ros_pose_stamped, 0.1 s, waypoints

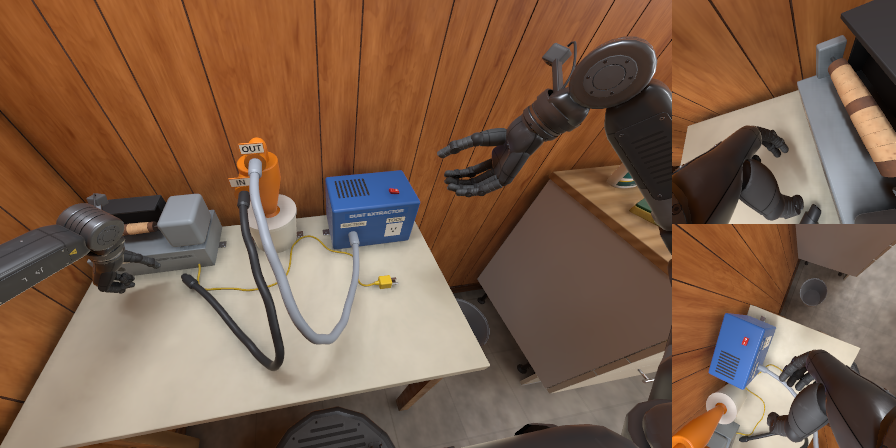R 449 -288 1191, 37 81 -45, 3 -50 -87, 46, tips 15 16 124, 21 77 125, 4 78 125, -13 78 122, -28 80 109. L 513 417 901, 28 -31 -91, 23 -90 38, 63, tips 15 -8 124, 24 -85 125, 6 -87 125, -10 -40 66, -21 -39 60. Base. Head -9 46. Camera 73 -13 1464, 68 -11 -72, -16 -99 0
right_pose: {position: {x: 0.4491, y: -0.2875, z: 1.1914}, orientation: {x: -0.848, y: 0.080, z: -0.172, w: 0.495}}
right_gripper: {position: 0.0461}
right_thumb: {thumb_x: 0.0151, thumb_y: 0.0162, thumb_z: 0.1240}
right_index: {index_x: 0.0212, index_y: 0.0771, index_z: 0.1252}
right_middle: {middle_x: 0.0040, middle_y: 0.0775, middle_z: 0.1249}
right_ring: {ring_x: -0.0126, ring_y: 0.0782, ring_z: 0.1216}
right_little: {little_x: -0.0276, little_y: 0.0801, little_z: 0.1092}
left_pose: {position: {x: 0.5126, y: 0.4170, z: 0.9013}, orientation: {x: 0.966, y: 0.140, z: 0.120, w: 0.180}}
left_gripper: {position: 0.0627}
left_thumb: {thumb_x: 0.0151, thumb_y: -0.0081, thumb_z: 0.1244}
left_index: {index_x: 0.0238, index_y: -0.0850, index_z: 0.1253}
left_middle: {middle_x: 0.0064, middle_y: -0.0866, middle_z: 0.1253}
left_ring: {ring_x: -0.0098, ring_y: -0.0399, ring_z: 0.0663}
left_little: {little_x: -0.0214, little_y: -0.0393, little_z: 0.0596}
base: {forward: 0.0000, left: 0.0000, turn_left: 0.000}
head: {pan: -0.159, tilt: 0.800}

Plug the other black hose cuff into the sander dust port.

right_pose: {position: {x: 0.4486, y: -0.2871, z: 1.1918}, orientation: {x: -0.847, y: 0.081, z: -0.172, w: 0.497}}
right_gripper: {position: 0.0464}
right_thumb: {thumb_x: 0.0154, thumb_y: 0.0155, thumb_z: 0.1243}
right_index: {index_x: 0.0213, index_y: 0.0778, index_z: 0.1252}
right_middle: {middle_x: 0.0040, middle_y: 0.0774, middle_z: 0.1248}
right_ring: {ring_x: -0.0124, ring_y: 0.0788, ring_z: 0.1216}
right_little: {little_x: -0.0275, little_y: 0.0803, little_z: 0.1092}
left_pose: {position: {x: 0.5138, y: 0.3776, z: 0.9078}, orientation: {x: 0.961, y: 0.214, z: 0.105, w: 0.144}}
left_gripper: {position: 0.0519}
left_thumb: {thumb_x: 0.0151, thumb_y: -0.0101, thumb_z: 0.1244}
left_index: {index_x: 0.0238, index_y: -0.0830, index_z: 0.1253}
left_middle: {middle_x: 0.0064, middle_y: -0.0846, middle_z: 0.1253}
left_ring: {ring_x: -0.0098, ring_y: -0.0409, ring_z: 0.0663}
left_little: {little_x: -0.0210, little_y: -0.0395, little_z: 0.0592}
base: {forward: -0.0002, left: 0.0004, turn_left: 0.000}
head: {pan: -0.174, tilt: 0.790}
